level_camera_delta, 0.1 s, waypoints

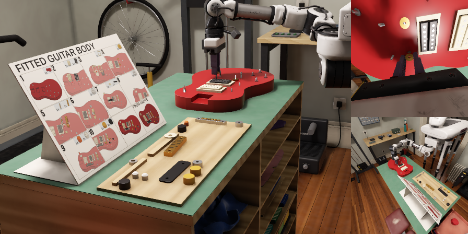R 128 377 1601, 0 100 0, -36 0 -93, 20. Base. Camera 1335, -2 32 95, 100 5 0

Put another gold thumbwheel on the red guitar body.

R500504500500500501491 B500500500
